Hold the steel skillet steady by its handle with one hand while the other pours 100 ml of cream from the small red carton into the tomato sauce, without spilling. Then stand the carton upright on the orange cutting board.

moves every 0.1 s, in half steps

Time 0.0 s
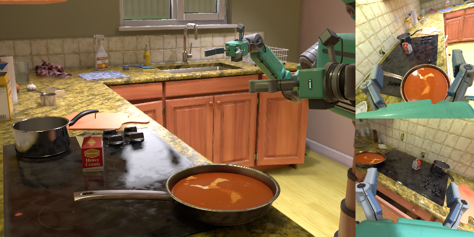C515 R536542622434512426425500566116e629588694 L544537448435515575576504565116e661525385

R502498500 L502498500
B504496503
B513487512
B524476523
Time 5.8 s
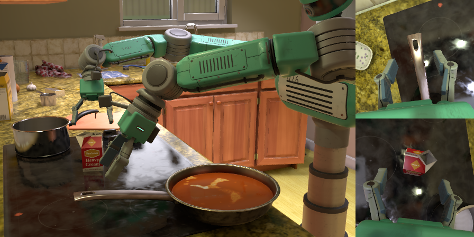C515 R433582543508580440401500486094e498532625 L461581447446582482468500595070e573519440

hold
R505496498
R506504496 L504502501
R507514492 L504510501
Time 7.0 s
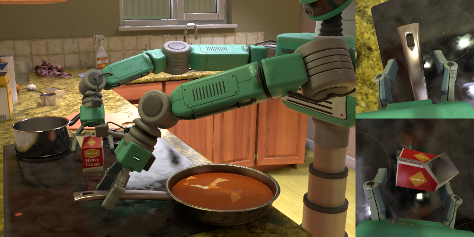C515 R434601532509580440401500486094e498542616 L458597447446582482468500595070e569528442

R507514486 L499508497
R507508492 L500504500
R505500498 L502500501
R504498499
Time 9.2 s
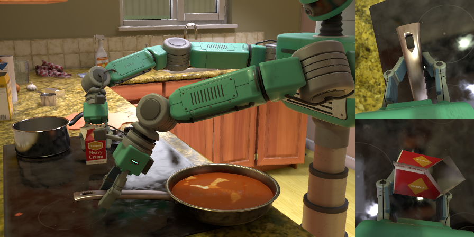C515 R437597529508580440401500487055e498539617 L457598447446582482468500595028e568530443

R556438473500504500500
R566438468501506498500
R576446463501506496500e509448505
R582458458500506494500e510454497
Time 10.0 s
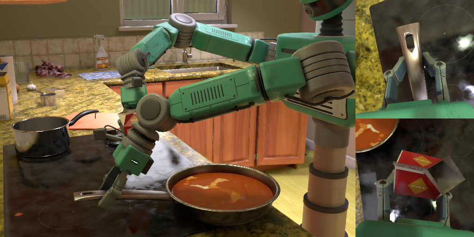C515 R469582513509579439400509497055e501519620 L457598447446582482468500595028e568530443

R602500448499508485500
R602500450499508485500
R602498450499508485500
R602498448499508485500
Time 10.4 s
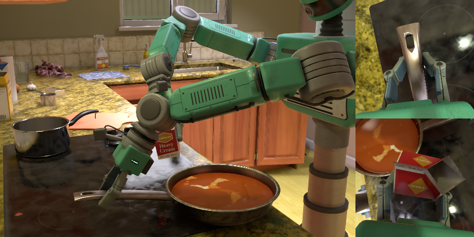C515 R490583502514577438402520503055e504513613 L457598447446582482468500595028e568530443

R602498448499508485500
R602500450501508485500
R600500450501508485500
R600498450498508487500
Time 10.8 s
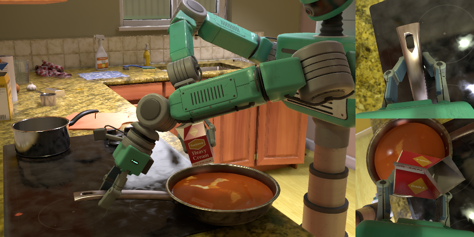C515 R511584491518576438405530509055e508507602 L457598447446582482468500595028e568530443

R600498450498508487500
R597498453498508487500
R581500460498508487500e516504453
R565498470499506489500e510510465
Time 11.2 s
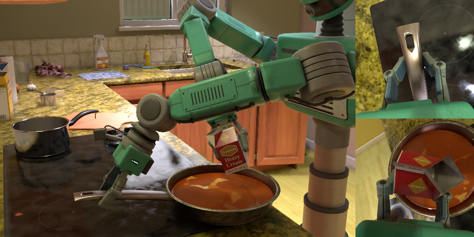C515 R532585480522573436410540515055e514503591 L458598446446582481467500595028e568530443

R545498479500504494500
R529496489499502496500
R514496496
R504496501498500499500
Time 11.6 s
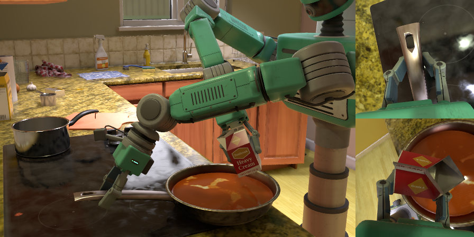C515 R537584478523573435411543517055e517503586 L458598446446582481467500595028e568530443

hold
hold
hold
hold
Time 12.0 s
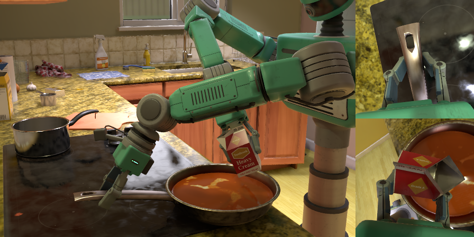C515 R537585478523573435411542516055e517503586 L458598446446582481467500595028e568530443

R501496504
hold
R499496504
hold
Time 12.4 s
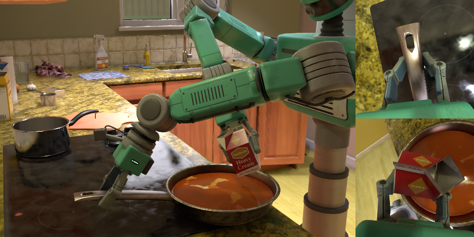C515 R536585478523573435411542516055e516503587 L458598446446582481467500595028e568530443

R501496503
hold
R503496503499500497500
R503496503499500496500
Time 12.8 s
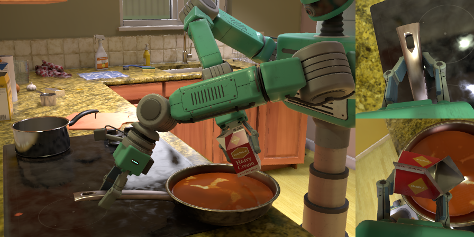C515 R536585478524572435411544516055e516503587 L458598446446582481467500595028e568530443

R503496503497500490500
R504494501495500484500
R506496500495500477500
R506496500495500473500
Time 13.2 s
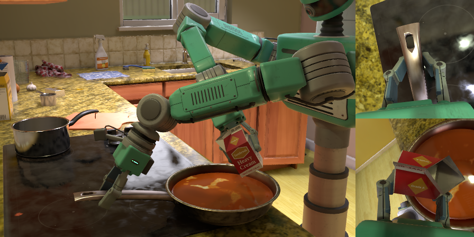C515 R537584478532567433418555515055e510511590 L458598446446582481467500595028e568530443

R508498501495500471500
R506498502493500470500e462596525
R506498502495500473500
R503498503494500475500
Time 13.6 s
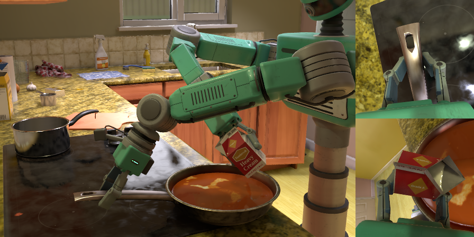C515 R538585478545556431431571513055e503528595 L458598446446582481467500595028e568530443

R504496501494500479500e484574516
R501498503495500484500
R503498503496500486500e493556508
R503498503498500489500
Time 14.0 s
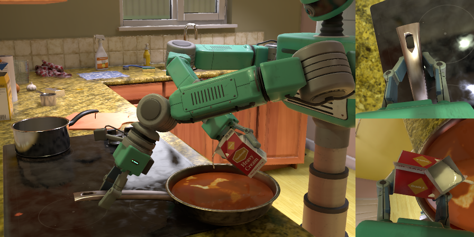C515 R538585478551549429440579511055e501540598 L458598446446582481467500595028e568530443

R504498501499500491500e497542501
R502496501498500493500
R501498503498500493500
R501498503498500493500
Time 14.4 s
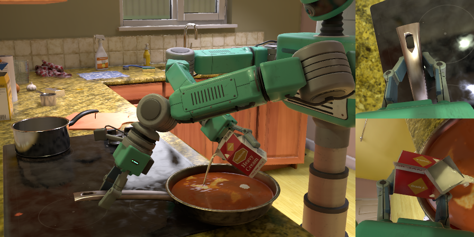C515 R538585478554546429444582510055e500546599 L458598446446582481467500595028e568530443

R502498501498500493500
R502498501498500493500
R501496503498500493500
R501496503500500494500
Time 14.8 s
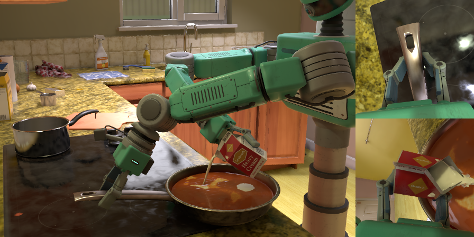C515 R538585478556542429449585509055e500550600 L458598446446582481467500595028e568530443

R501498503500500494500
R502498501498500493500
R501498503496500492500e502538505
R501498503497500490500
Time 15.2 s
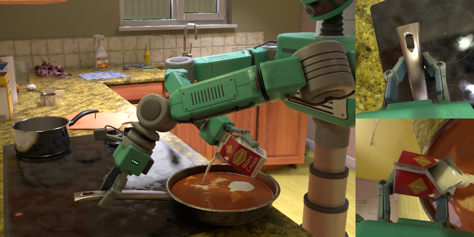C515 R538586478558538428453588508055e500554601 L458598446446582481467500595028e568530443

R501498503499500491500
R501498503499500491500
R501498503499500491500
R499498502497500490500
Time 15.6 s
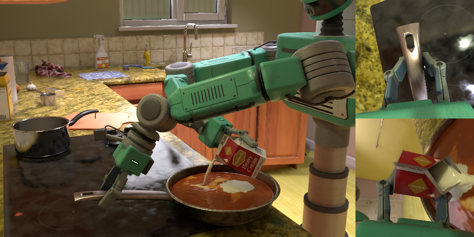C515 R538586478561533428459591508055e501559601 L458598446446582481467500595028e568530443

R499496502497500490500e506538500
R501498503499500491500
R501496503499500491500e508538501
R499496502497500490500
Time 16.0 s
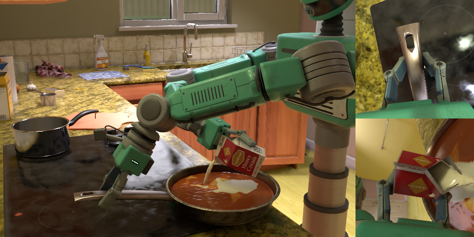C515 R537586478563528428466594506055e502565602 L458598446446582481467500595028e568530443

R499498502497500490500
R499496502498500493500
R502496501499500496500
R502496501
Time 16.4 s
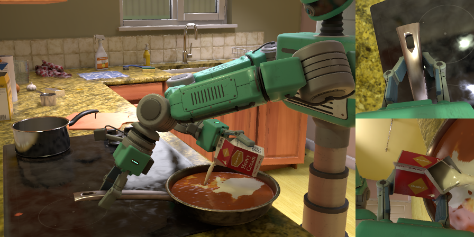C515 R537586478564524427470595506055e503569602 L458598446446582481467500595028e568530443

hold
R503498503499500502500
hold
R502496501501500503500
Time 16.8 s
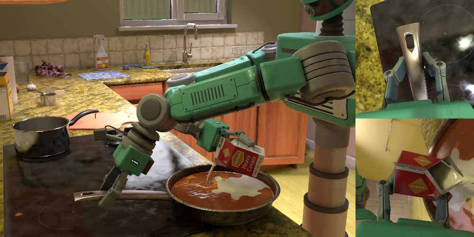C515 R537586478564525427469595505055e503569602 L458598446446582481467500595028e568530443

R502496501501500503500
R504496501501500504500
R503498503
hold
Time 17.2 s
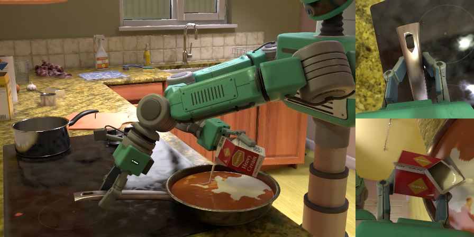C515 R537586478563527427467594506055e503568602 L458598446446582481467500595028e568530443

R501498503501500503500
hold
hold
hold
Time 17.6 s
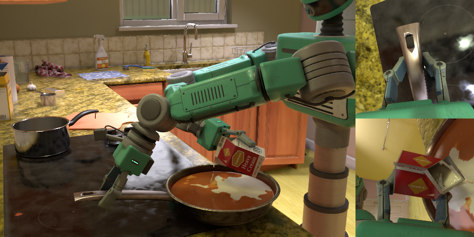C515 R537586478563528428466594507055e502567602 L458598446446582481467500595028e568530443

hold
R502496501499500504500
R502496501500500506500
R504496501502500513500
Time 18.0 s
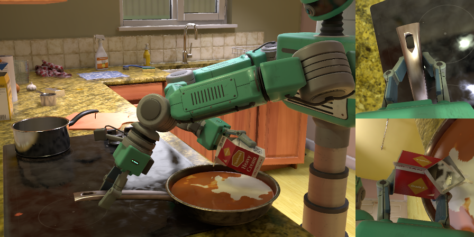C515 R537586478563529428464593506055e502566602 L458598446446582481467500595028e568530443

R504494501504500520500
R504492501505500527500
R504492499506500532500
R504492501505500534500
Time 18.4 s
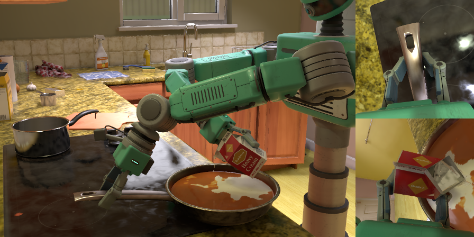C515 R538585478556542429448585509055e501554600 L458598446446582481467500595028e568530443

R504494501505500535500
R501494503507500536500
R499494502507500536500
R499494502507500536500
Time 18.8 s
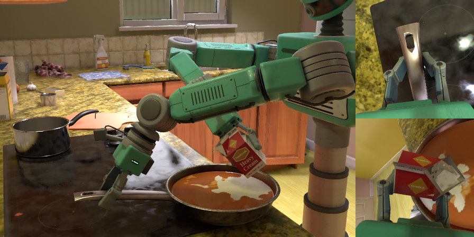C515 R538585478543558431428569513055e501537597 L458598446446582481467500595028e568530443

R496494505507500536500
R492492510507500534500
R487488519507502534500
R483482532507504536500
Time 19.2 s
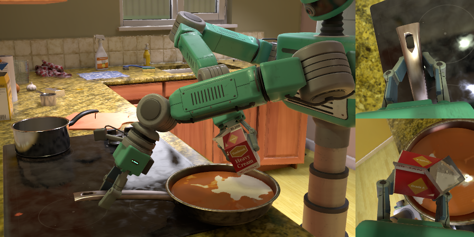C515 R536584479527570434414548516055e507517594 L458598446446582482468500595028e568530443

R476474545509506537500
R469468561509508537500
R463464572509510537500
R460462579509512535500
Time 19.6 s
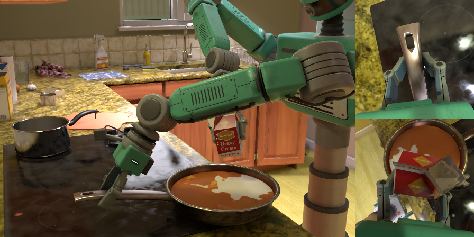C515 R528577493500578438405519524055e520491597 L458598446446582482468500595028e568530443

R458464581509512530500e574410530 L503496503499502502540
R454470584508510526500 L503496503499502502540
R451478589506510519500 L503496503500500500540
R445486593504512512500 L503496503500500500540
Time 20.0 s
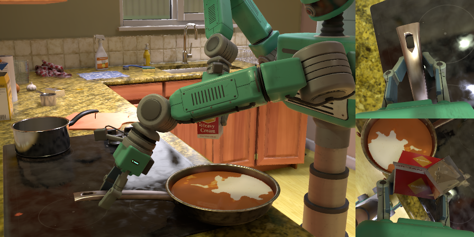C515 R518572510482580442405502532055e534475605 L458599446446582481467500595035e568530443

R440494596502512505500 L501496503500502500540
R437498597501512503500e485500575 L501494503500502500524
R437500599500512500500e485506580 L501496503
R437498599500514500500
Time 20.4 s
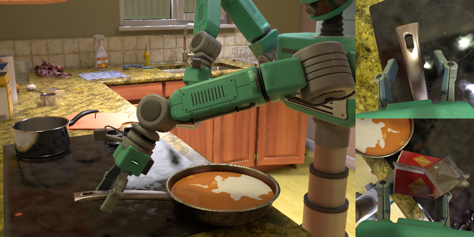C515 R504571530476579444408501540055e533473622 L458599446446582482468500595070e568530443

R437498599500514500500
R437498597502512501500 L506490502
R437500599502512501500 L508482503
R437498597500512500500 L511470504
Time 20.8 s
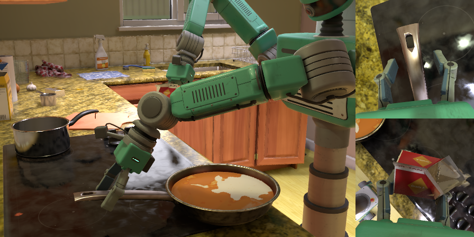C515 R490572551471580447412501548055e530478643 L458597447446582482468500595070e569529442

R437498597500512500500 L515460505
R438498595502512501500 L519448506
R438496595502514501500 L523438508
R438496595501514503500 L525432507
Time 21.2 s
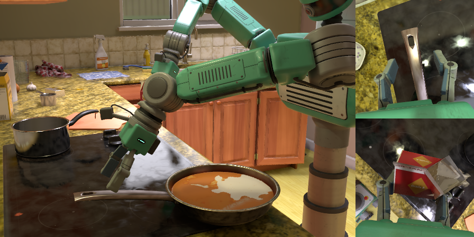C515 R476572571467580449417501556055e530489664 L462586448446582482468500595070e572522440

R438496595499512502500 L524434504
R438496595500512500500e508550562 L520444503
R436496594502514501500e509548554 L517456506500500500500
R434494594502514501500e509548548 L512468502
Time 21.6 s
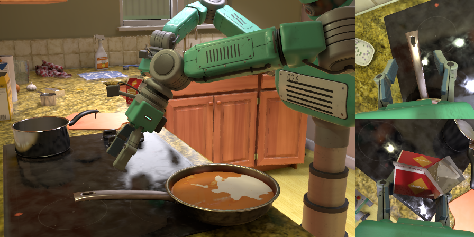C515 R464572589463580452422501562055e533500679 L465576449445582482468500595070e576515438

R436496594502512501500e507548541 L511480499
R437494592501512503500e507544534
R439494593501514503500e507540530 L504494499
R438496595500514500500e501536522
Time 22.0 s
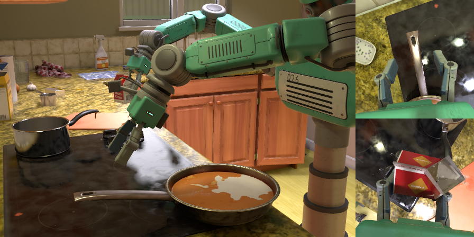C515 R450572609459580456427500569055e536510688 L466574450446582482468500595070e577514438

R438496595500512500500
R438496595502512501500
R439494593501512503500
R439494593501514503500
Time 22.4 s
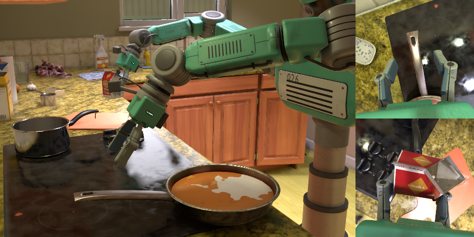C515 R437572630455580459433501574055e536517692 L466574450446582482468500595070e577514438

R439496593502514501500
R442502588500512500500
R445508581499510502500
R455526569501508503500
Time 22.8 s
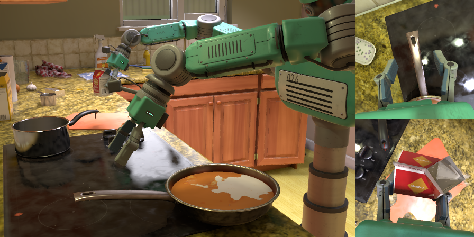C515 R422574651452579463440501580055e532521690 L466574450446582482468500595070e577514438

R464540555501506503500
R476560538502504501500
R484572528
R489576520
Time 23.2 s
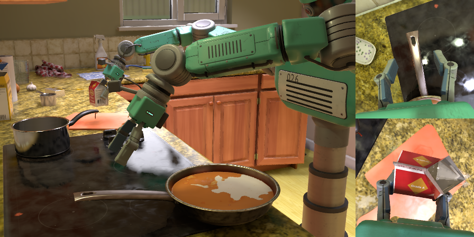C515 R416588659451580465442501581055e527526687 L466574450446582482468500595070e577514438

R493570514499502502500
R497558509
R502546507
R504528501
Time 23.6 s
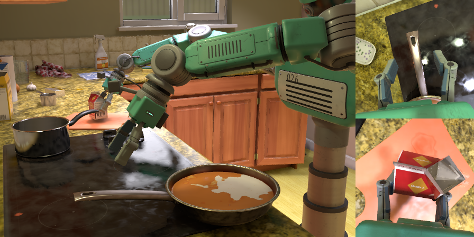C515 R415601661451580465442500582055e524532686 L466574450446582482468500595070e577514438

R504516501
R503506499
R505502498
R505498498
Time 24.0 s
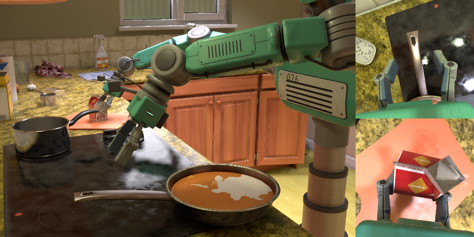C515 R415603661450579465443500582055e523533686 L466574450446582482468500595070e577514438

hold
hold
hold
R504498499500500500539
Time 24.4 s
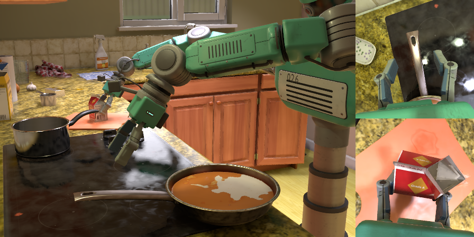C515 R415603661450579465443501582055e523533685 L466574450446582482468500595070e577514438

hold
hold
hold
hold
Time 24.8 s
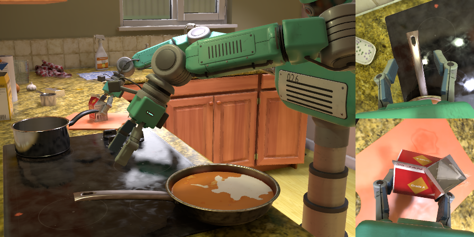C515 R415604661451579465443501582078e523534685 L466574450446582482468500595070e577514438

hold
R505494498
hold
R506492500
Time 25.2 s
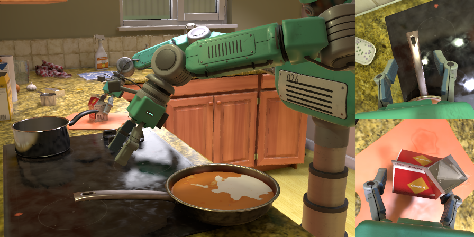C515 R415604661451579465443501582094e523534685 L466574450446582482468500595070e577514438

R509486503
R516474508
R523462512
R528448518
